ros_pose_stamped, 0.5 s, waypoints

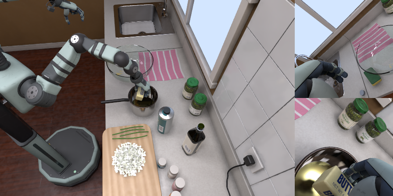R 444 -500 147, -14 25 -96, 48 -83 -29, 35, tips 13 15 105, 18 62 105, 3 62 105, -11 62 102. L 468 -35 387, 0 0 -100, -91 42 0, 60, tips 13 -3 104, 20 -76 106, 5 -76 106, -8 -34 55. Camera -43 -899 965, 47 34 -81, 60 -80 1
right_pose: {position: {x: 0.4437, y: -0.5001, z: 0.1465}, orientation: {x: -0.955, y: -0.258, z: 0.033, w: 0.141}}
right_gripper: {position: 0.0347}
right_thumb: {thumb_x: 0.0132, thumb_y: 0.0147, thumb_z: 0.1046}
right_index: {index_x: 0.0177, index_y: 0.0618, index_z: 0.1052}
right_middle: {middle_x: 0.0032, middle_y: 0.0622, middle_z: 0.1047}
right_ring: {ring_x: -0.0107, ring_y: 0.0620, ring_z: 0.1024}
left_pose: {position: {x: 0.4682, y: -0.0350, z: 0.3873}, orientation: {x: 0.539, y: -0.843, z: 0.000, w: 0.000}}
left_gripper: {position: 0.0603}
left_thumb: {thumb_x: 0.0125, thumb_y: -0.0031, thumb_z: 0.1042}
left_index: {index_x: 0.0198, index_y: -0.0757, index_z: 0.1055}
left_middle: {middle_x: 0.0054, middle_y: -0.0763, middle_z: 0.1055}
left_ring: {ring_x: -0.0083, ring_y: -0.0340, ring_z: 0.0553}

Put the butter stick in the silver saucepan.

right_pose: {position: {x: 0.4452, y: -0.4999, z: 0.0700}, orientation: {x: -0.955, y: -0.258, z: 0.033, w: 0.141}}
right_gripper: {position: 0.0198}
right_thumb: {thumb_x: 0.0130, thumb_y: 0.0229, thumb_z: 0.1035}
right_index: {index_x: 0.0177, index_y: 0.0577, index_z: 0.1047}
right_middle: {middle_x: 0.0033, middle_y: 0.0608, middle_z: 0.1044}
right_ring: {ring_x: -0.0106, ring_y: 0.0606, ring_z: 0.1021}
left_pose: {position: {x: 0.4682, y: -0.0353, z: 0.3872}, orientation: {x: 0.538, y: -0.843, z: 0.001, w: 0.000}}
left_gripper: {position: 0.0601}
left_thumb: {thumb_x: 0.0124, thumb_y: -0.0030, thumb_z: 0.1042}
left_index: {index_x: 0.0200, index_y: -0.0765, index_z: 0.1052}
left_middle: {middle_x: 0.0054, middle_y: -0.0761, middle_z: 0.1055}
left_ring: {ring_x: -0.0083, ring_y: -0.0342, ring_z: 0.0550}
